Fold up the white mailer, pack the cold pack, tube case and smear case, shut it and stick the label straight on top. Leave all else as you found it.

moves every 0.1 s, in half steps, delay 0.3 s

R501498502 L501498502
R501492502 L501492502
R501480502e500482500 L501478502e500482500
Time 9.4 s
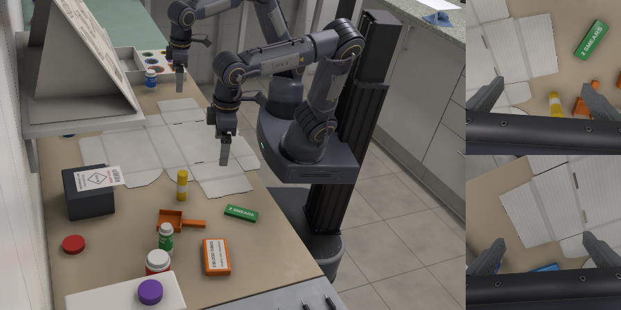C536 R477681591500600500512500401110e537610640 L514674489500600500511500401110e584604523

R501462502e500464500 L502460503e500464500
R502450503e500454500 L502450503e500454500
R502450503e500456500 L502450503e500456500
R503456501e500458500 L501456502e497458499
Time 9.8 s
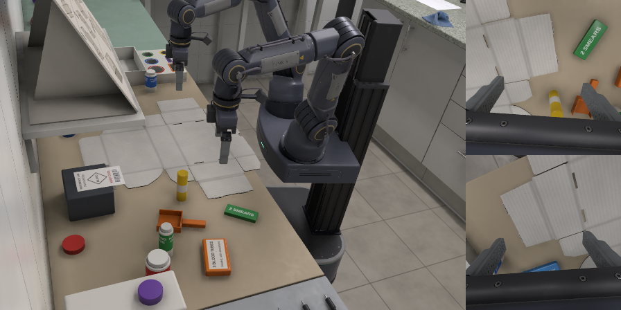C536 R477676591500600500511500401110e537606640 L514670489500600500511500401110e584601523

R503472501e497466499 L503472501e497464499
hold
hold
hold
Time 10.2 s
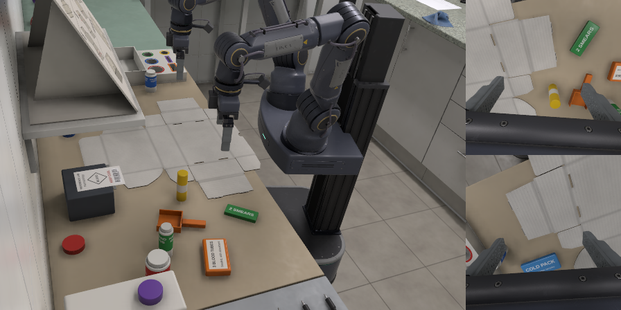C536 R477668590500600500512500401110e537598640 L514661489500600500511500401110e584592523

hold
hold
hold
R501500504 L501498504
R500500507 L499498506 B500501500
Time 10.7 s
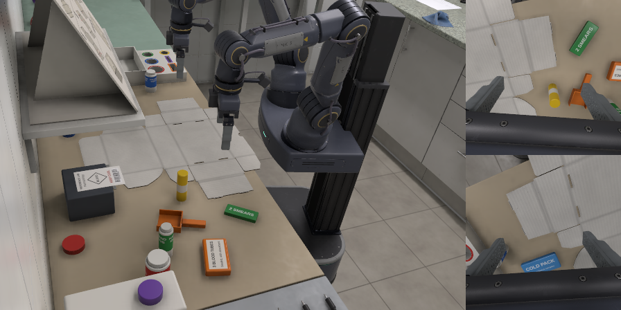C536 R477668591500600500512500401110e537597641 L514661489500600500511500401110e584592523

R500498507 L500498507 B500503500
R500498507 L501498509 B499504500
R499498510 L499498510 B499504500
R500498514 L499498513 B499505500
R498498516 L497498514 B500506500
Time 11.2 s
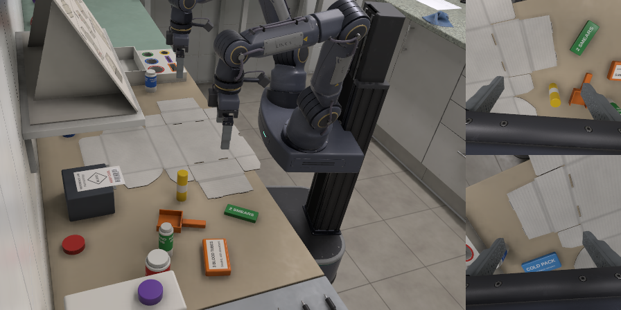C536 R477668591500600500511500401110e537597640 L514661490500600500511500401110e585592522

R499498513 L499498513 B499506501
R498498516 L498498516 B499507501
R499498520 L499496520 B499508500
R497500521 L497496521 B499509500
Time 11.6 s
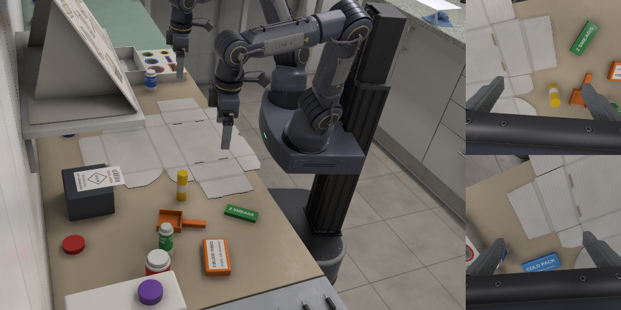C536 R477668591500600500511500401110e538597639 L514661489500600500511500401110e585591520

R496500519 L496498519 B499509501
R497498524 L496498522 B499510501
R497498524 L495498525 B498511500
R497498524 L495498525 B498511500
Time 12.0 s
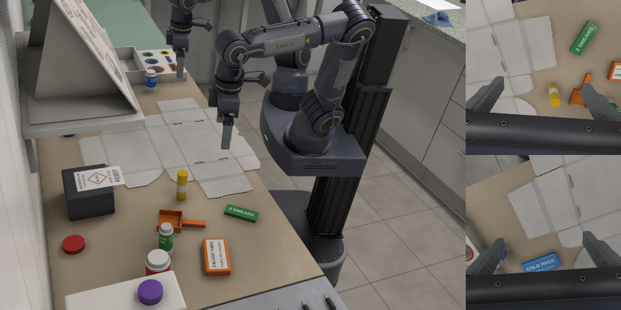C536 R477668591500600500512500401110e539596638 L514661490500600500511500401110e587591517

R496498527 L496498527 B498512500
R494498528 L494498528 B499513501
R494500531 L493498529 B498514501
R496498529 L494500528 B498514501
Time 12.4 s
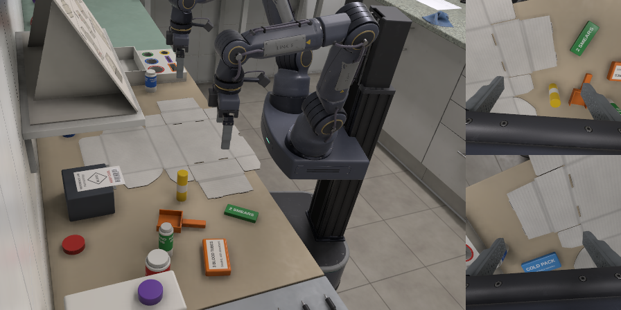C536 R477668591500600500512500401110e540596636 L514661490500600500512500401110e588591513

R496498529 L496498529 B498514500
R495498532 L495498532 B498515500
R493500533500502500500 L492498534500502500500 B498515501
R493498533 L493498533 B498516501
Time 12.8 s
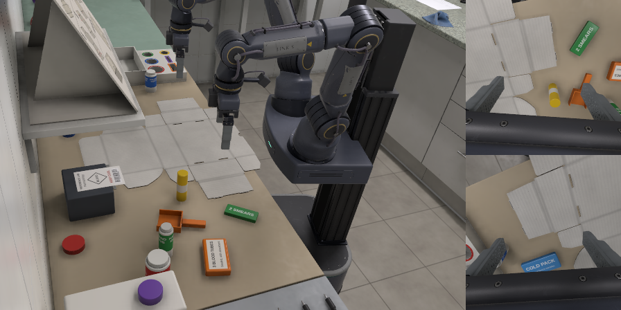C536 R477668591500600500512500401110e542595633 L514661490500600500512500401110e590591507

R493498533 L493498533 B498516501
R494498535 L492498534 B498516501
R494498535 L492498534 B498516501
R493500536 L493498536 B498517501
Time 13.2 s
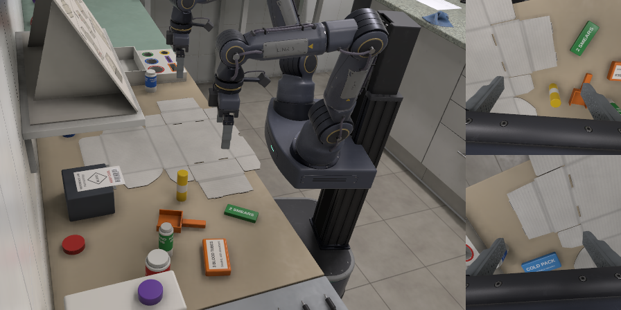C536 R477668591500600500511500401110e544595630 L514661490500600500511500401110e591591501

R493500536 L493500536 B497518500
R494498538 L491500537 B497518500
R494498538 L492498539 B497518501
R492498539 L492498539 B498518501
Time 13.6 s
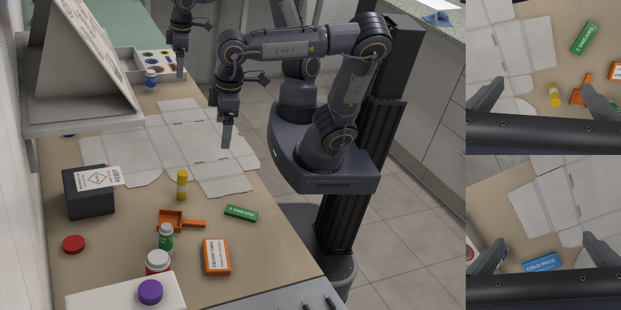C536 R477668591500600500512500401110e546595626 L514661490500600500512500401110e592591494

R493500536 L493500536 B498518501
R492498539 L491498537 B498518501
R492498539 L492498539 B498518501
R492498539 L491498537 B497518501
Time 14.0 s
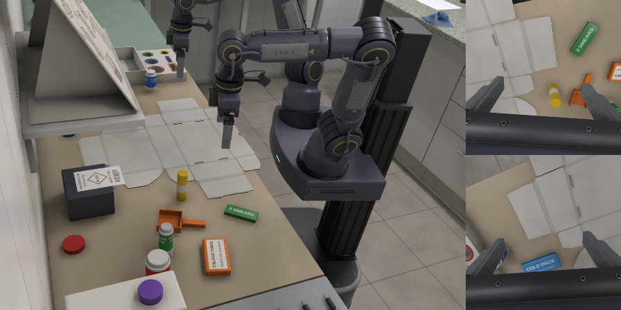C536 R477668591500600500512500401110e548595621 L514661490500600500512500401110e592591487

R494500538 L491500537 B497518501
R494498538 L493498536 B498518501
R493498536 L493498536 B498518500
R492500534500502500500 L492500534 B498518500
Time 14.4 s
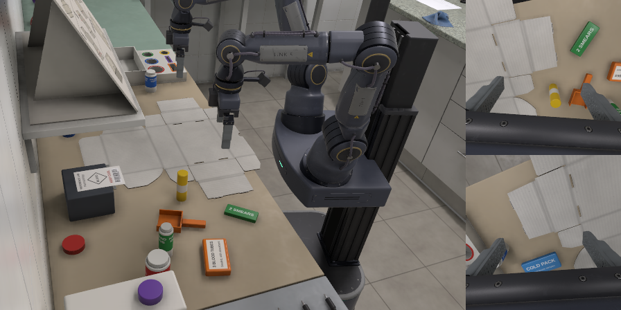C536 R477668591500600500512500401110e550595617 L514661490500600500512500401110e591591480

R494500538 L493498536 B497518501
R494498535 L494498535 B498517501
R493498533 L493498536500502500500 B498516501
R492498534 L492498534 B498516501
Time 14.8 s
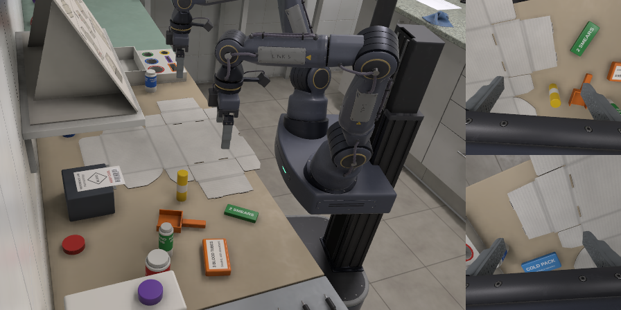C536 R477668591500600500511500401110e552595612 L514661490500600500512500401110e590591474

R493500533 L492500532 B497516501
R495498532 L494500531 B498516500
R495498532 L493498533 B498516500
R494498531 L494498531 B498515501
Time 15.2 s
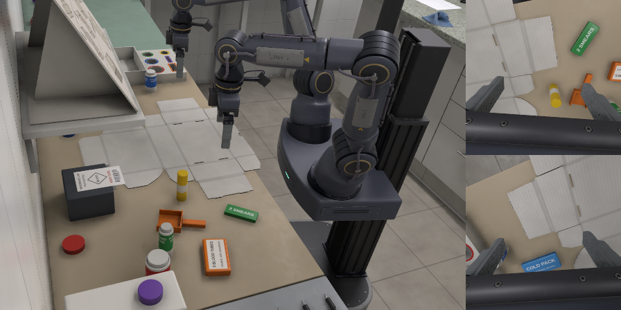C536 R477668591500600500512500401110e553596607 L514661490501600500512500401110e589592468

R496498529 L494500528 B498514501
R496498529 L494498528 B498514501
R496500527 L494498528 B498513500
R497500524 L495498525 B498512500
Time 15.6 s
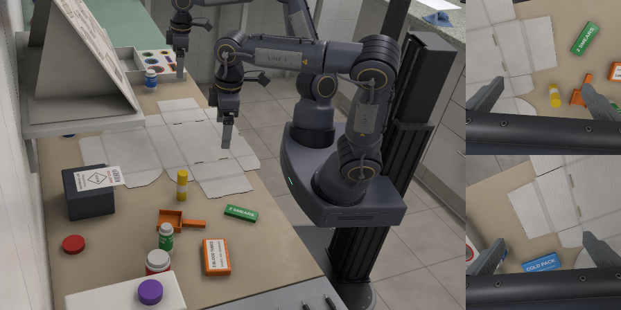C536 R477668591500600500512500401110e554596602 L514661490501600500512500401110e587592463

R496498527 L495498525 B498512501
R496498522 L496500522 B499512501
R496498519 L497500521 B499511501
R497500521 L496500522 B499510500
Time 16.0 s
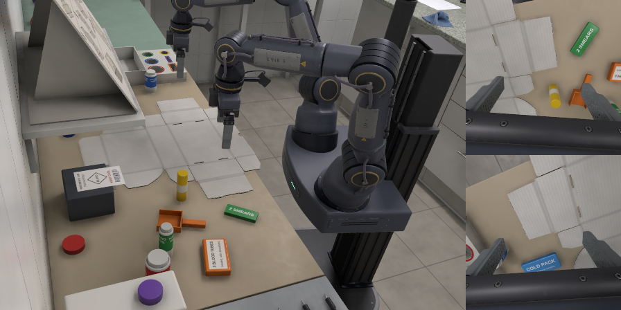C536 R477668592500600500512500401110e555597599 L514661490501600500512500401110e586592459

R498500518 L496498519 B498509500
R498498518 L498498518 B499509500
R498498516 L498498516 B499508501
R497498514 L497500514 B499507500
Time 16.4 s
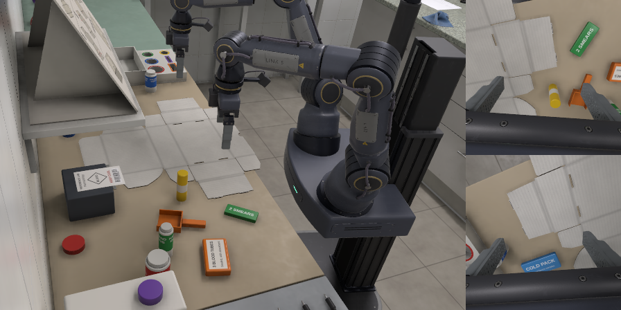C536 R477668591500600500512500401110e555597595 L514661490501600500512500401110e584593457

R499500513 L499500513 B499506500
R501498512 L501498512 B499506500
R499498510 L498498508 B499505501
R500498507 L499498506 B500504500
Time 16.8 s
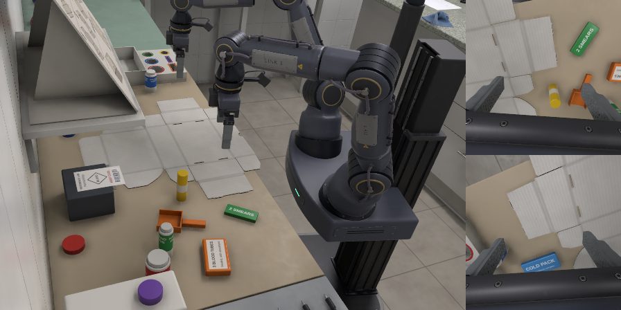C536 R477668591500600500512500401110e555598593 L514661490501600500512500401110e584593455

R500498507 L500498507 B500503500
hold
B500501500
R503498501
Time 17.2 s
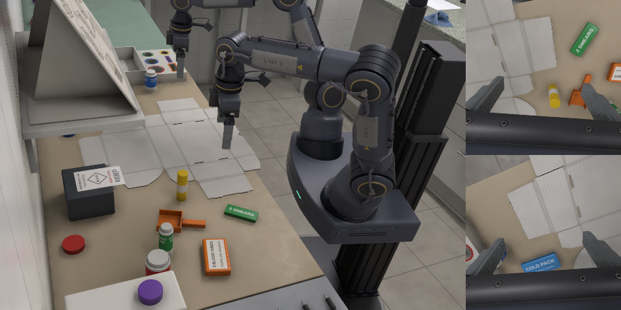C536 R477668591500600500512500401110e555598592 L514661490500600500512500401110e583593454

hold
hold
hold
R492510496500496500484 L493514500500496500484
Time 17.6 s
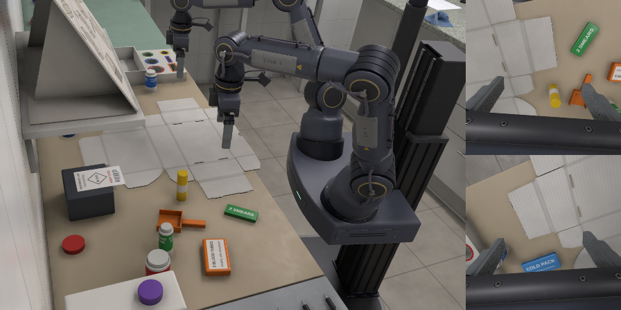C536 R477668591500600500512500401110e555598592 L514661490500600500512500401110e583593453

R479522490500490500460 L481532501500490500460
R469534487500486500500 L472546502500486500500
R466538484500486500460 L469550501500486500460
R466540484500484500460 L469554501501484502460
R463540484501484502460 L467554501499484503460
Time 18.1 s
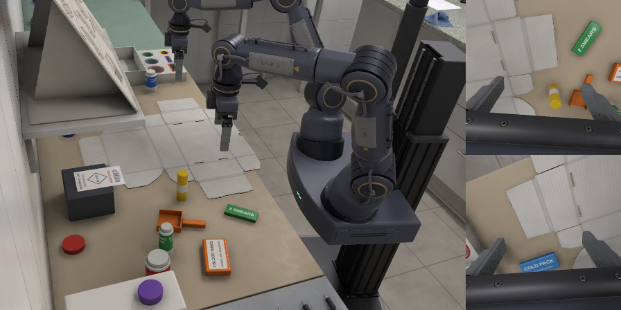C536 R474671590500600500517500401095e551601591 L512665490501600500517500401110e579595454

R464540486499484503464 L468554502498484501460
R463540484498484501460 L468554502500484500460
R464540486500484500470 L468554502501484502460
R466538484501484502500 L469550501501484502464
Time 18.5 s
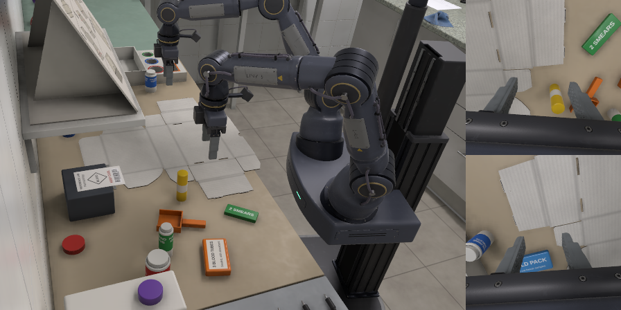C536 R466680587500600500528500404037e542607589 L505677491500600500528500404057e571598457

R480522492 L481530501
L494510499
R503496501500500500500
hold
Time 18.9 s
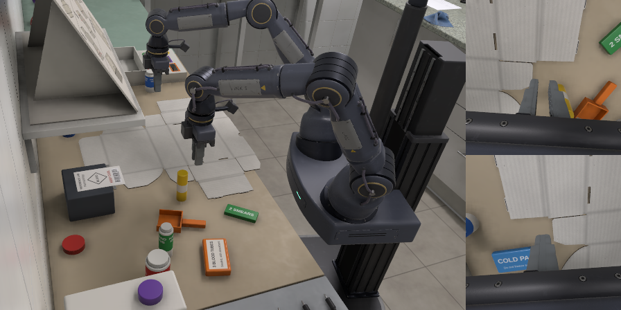C536 R459688584500600500539500408000e536613587 L498688491500600500538500408000e564602459

hold
hold
hold
R503496498 L503498501
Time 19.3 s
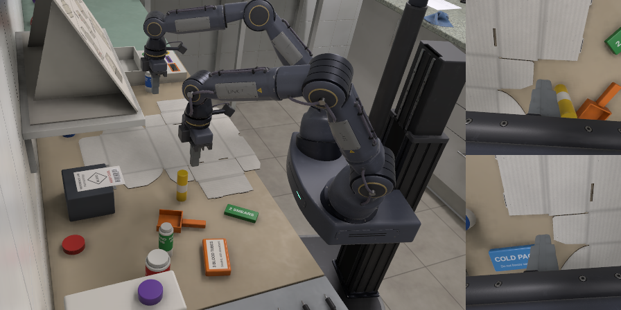C536 R458688584500600500539500408000e535613587 L497688491500600500538500408000e564602459

hold
L504498499
R504498499
hold
hold
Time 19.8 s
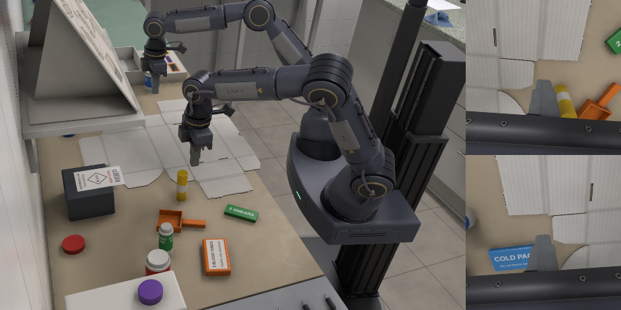C536 R459688584500600500539500408000e535613587 L498688491500600500538500408000e564602459

R499532498 L497532499495498511500
R496564498 L493564497490498521500
R496582498 L494580499491500523500
R498572497 L496572498492500520500
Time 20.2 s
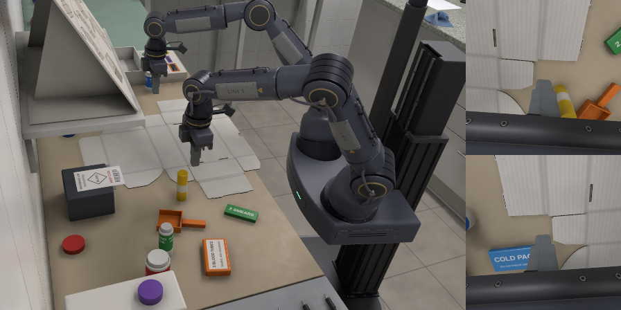C536 R459690584500600500539500408000e535614587 L497690491497600499539500408000e564602459

R501550494 L498550501
R504530492 L499528506
R507510486 L497508507
R510500479 L497502509
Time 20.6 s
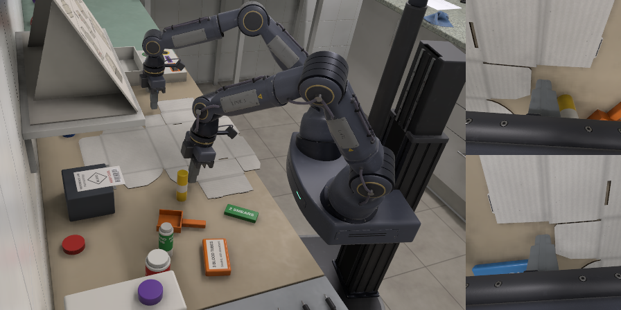C536 R458705583500600500539500408000e531618586 L496705491485599493539500408000e562603463

R508490483 L498498508
R506482491
R507472488
R508462483
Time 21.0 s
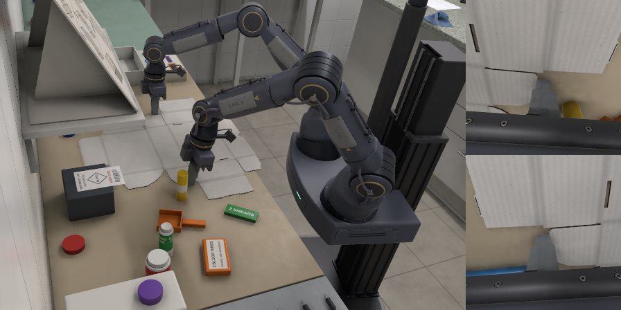C536 R459706580500600501539501408000e532618585 L495706492485599493540499408000e560604464

R513450472 L501498504
R518446459
R525458440
R530476427
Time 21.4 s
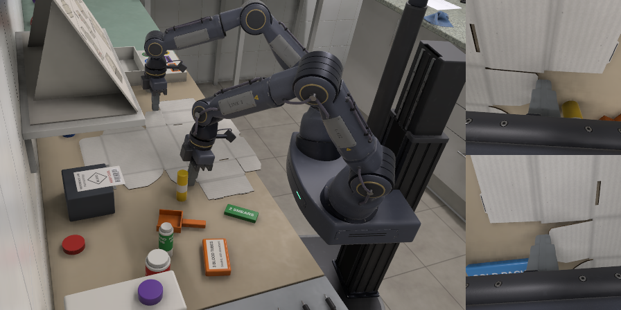C536 R460699579500600501538501408000e534614585 L495706492485599492540499408000e560604464

R534496417491500497500
R533520420483498492500
R529540432479498490500
R525534447479500490500 L501498502501500502500
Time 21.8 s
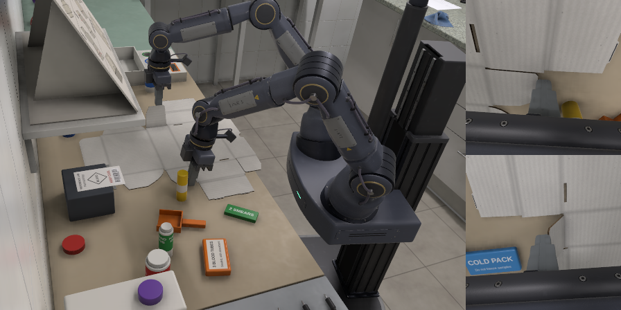C536 R465690567499600499538500408000e539609581 L496706492485599492540499408000e560604464

R521538460484500494500
R514540471491500497500 L503498501
R509534484494500499500 L499498506
R504528492 L498496511
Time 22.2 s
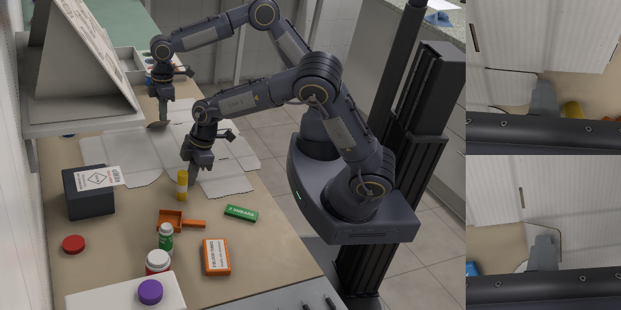C536 R470699555506599486538485409000e537611581 L495707493484598493539500408000e560604464

R502516499 L498492511
R503506498 L500484507
L498472508
L496462512502500499500
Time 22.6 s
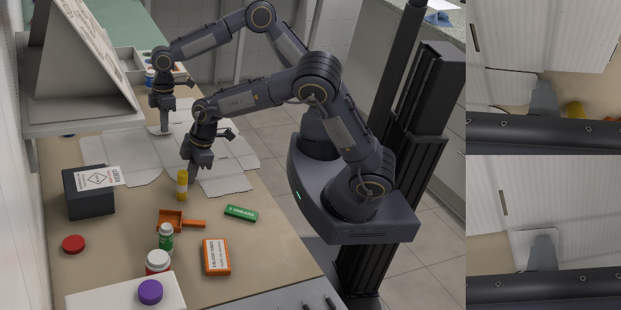C536 R470705553506599484538483409000e535613581 L495706494484598493539499408000e560604465

L491452526506500491500
L485450539511502481500
L477460556512502478500
L472478569511500483500
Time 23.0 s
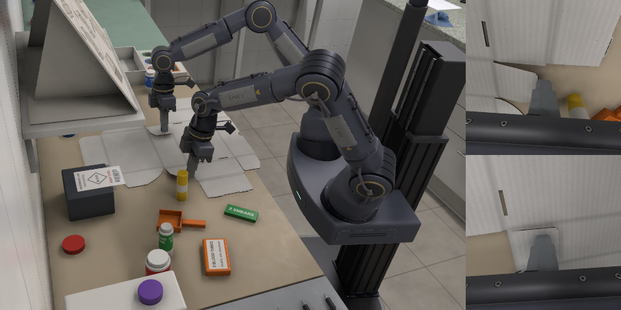C536 R470705553506599484538483409000e535613581 L494699495487599493540499408000e561603465

L470500578514500493500e456538527
L472522577517500501500e463536517
L475524560520498508500
L479530552521500510500
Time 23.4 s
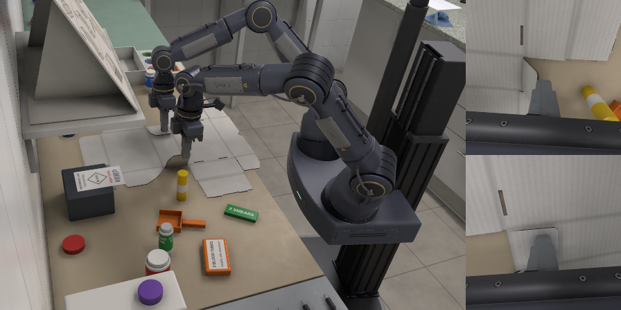C536 R470705553506599484538483409000e535613581 L489693508499600501539501408000e553609469

L485540539516500506500
L489542527511500505500
L494538513
L499530506
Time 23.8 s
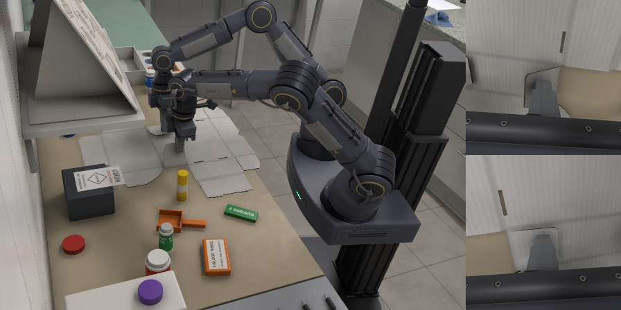C536 R470705553506599484538483409000e535613581 L484699519494599514539515409000e549614470

L501516502
L502506499
hold
hold
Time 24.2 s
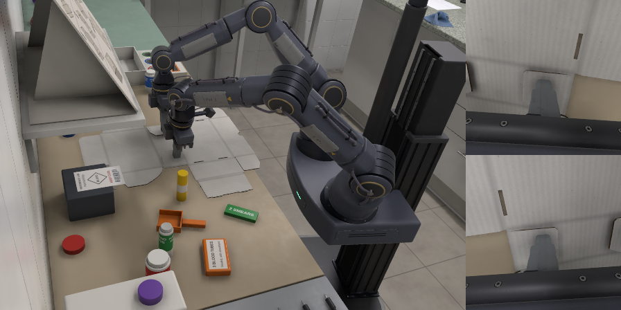C536 R470705553506599484538483409000e535613581 L483705521493598516538517409000e547616471

R499480510502500499500 L504480495499500498500
R493454526506500501500 L507454486496500498500
R484436552514500507500 L521436462485500496500
R482444570524500511500 L537442440474500491500
R483462593521500510500 L555462420477500491500
R488482611513500506500 L571482412486500493500
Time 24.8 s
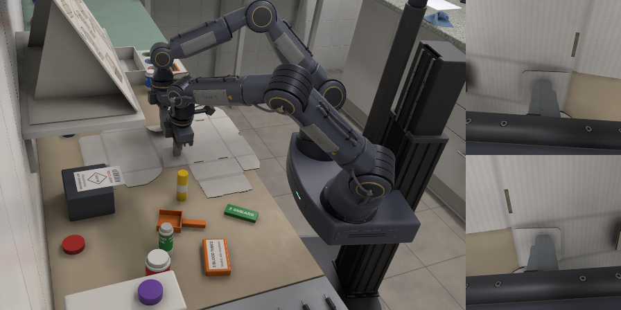C536 R469699556506599487538486409000e537611582 L484699519494599514539515409000e550612471

R503498630507500503500 L595500408
R518512635 L611512414
R526524636 L618524417
R524534630 L612534423
